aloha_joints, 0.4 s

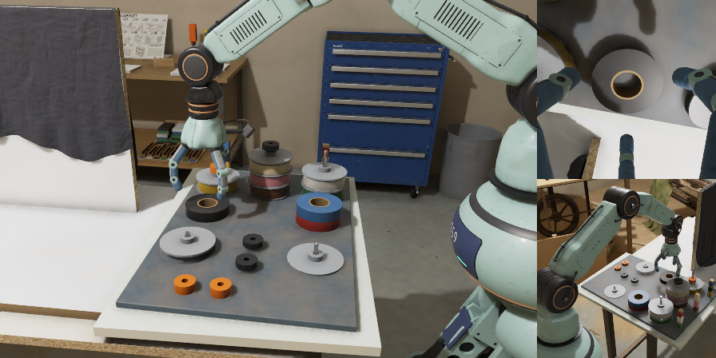R joints 6 48 73 1 54 -76, 602 -68 134, -1 0 -100, 35 94 0, 103, tips 0 -59 146, 51 30 146, -51 30 147. Torso joints 301. Base. Camera 411 840 554, 6 -91 -41, -100 -7 2
[0.110, 0.830, 1.276, 0.011, 0.937, -1.333, 0.72, 0.000, -0.059, 0.146, 0.051, 0.030, 0.146, -0.051, 0.030, 0.147, 0.301, 0.000, 0.000, 0.000]

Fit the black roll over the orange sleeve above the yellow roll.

[0.110, 0.839, 1.276, 0.013, 0.926, -1.336, 0.73, 0.000, -0.060, 0.146, 0.051, 0.029, 0.146, -0.051, 0.030, 0.147, 0.301, 0.000, 0.000, 0.000]
